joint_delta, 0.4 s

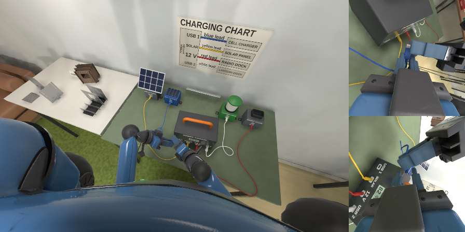R joints -49 -27 131 -12 -43 -99, 356 48 180, 69 56 -47, 9 57 82, 28. L joints 7 -19 131 50 -100 -32, 340 77 163, 16 -74 -65, -69 -56 47, 15. Torso joints 770. Base. Camera 99 12 829, 53 9 -84, 17 -99 0

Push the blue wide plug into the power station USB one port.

R509466566494460547500 L473491514450528541486
